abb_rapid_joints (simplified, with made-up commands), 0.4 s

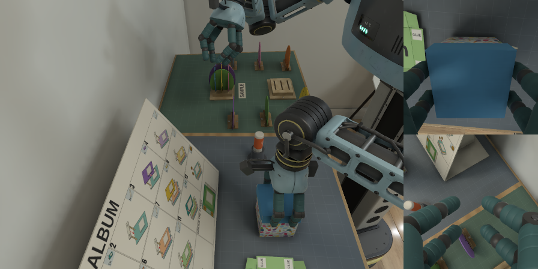R joints 39 38 -21 130 61 -101 104, 464 -136 261, 44 37 -82, 65 -76 0, 21, tips 19 -19 131, 19 19 131, -19 19 131, -19 -19 131. L joints 61 55 -71 117 70 -92 135, 424 204 93, 5 3 -100, -25 -97 -4, 77, tips 19 46 131, 19 -47 131, -19 -47 132, -19 47 132. Torso joints 697. Base. Camera 612 460 600, -10 -70 -71, -97 22 -8
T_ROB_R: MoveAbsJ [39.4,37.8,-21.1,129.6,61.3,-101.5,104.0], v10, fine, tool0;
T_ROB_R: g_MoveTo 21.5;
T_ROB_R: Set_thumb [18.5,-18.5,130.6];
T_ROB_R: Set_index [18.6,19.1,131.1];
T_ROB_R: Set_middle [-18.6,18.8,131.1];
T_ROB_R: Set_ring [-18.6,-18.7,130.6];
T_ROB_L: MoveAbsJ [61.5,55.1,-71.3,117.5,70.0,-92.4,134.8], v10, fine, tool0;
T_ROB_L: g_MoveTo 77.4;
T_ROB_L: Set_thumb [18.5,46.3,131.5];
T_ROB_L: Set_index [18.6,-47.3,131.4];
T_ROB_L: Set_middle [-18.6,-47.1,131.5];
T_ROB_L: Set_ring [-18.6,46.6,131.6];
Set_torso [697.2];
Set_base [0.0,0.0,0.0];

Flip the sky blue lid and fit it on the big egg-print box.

T_ROB_R: MoveAbsJ [39.5,37.8,-21.1,129.6,61.4,-101.5,104.1], v10, fine, tool0;
T_ROB_R: g_MoveTo 21.7;
T_ROB_R: Set_index [18.6,19.3,130.5];
T_ROB_R: Set_middle [-18.6,19.8,131.0];
T_ROB_R: Set_ring [-18.6,-18.2,130.5];
T_ROB_L: MoveAbsJ [62.6,55.0,-72.3,115.0,73.4,-91.4,132.9], v30, fine, tool0;
T_ROB_L: g_MoveTo 62.3;
T_ROB_L: Set_thumb [18.5,43.5,131.7];
T_ROB_L: Set_index [18.6,-43.3,131.7];
T_ROB_L: Set_middle [-18.6,-43.2,132.4];
T_ROB_L: Set_ring [-18.6,43.2,132.3];
Set_base [0.0,0.2,0.0];
